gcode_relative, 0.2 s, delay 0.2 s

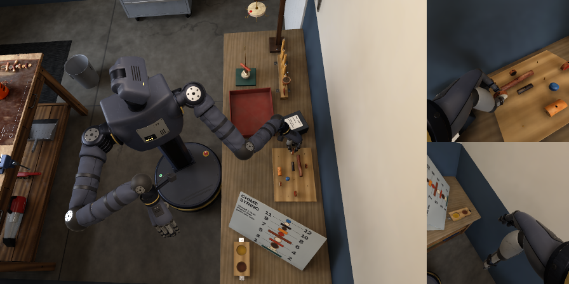R 497 -73 1263, 0 0 -100, 100 0 0, 96, tips 15 -12 123, 21 106 124, 4 106 125, -13 107 122, -28 104 102. L 363 615 846, 32 -20 -93, -54 -84 0, 0, tips 15 -37 124, 16 -56 125, 7 -44 63, -10 -41 57, -21 -41 52. Camera 783 125 2424, -39 7 -92, 43 90 -12

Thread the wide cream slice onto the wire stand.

T2 G91 G1 X-32.8 Y9.3 Z33.9 A0.1 B0.0 C4.5 S0.0
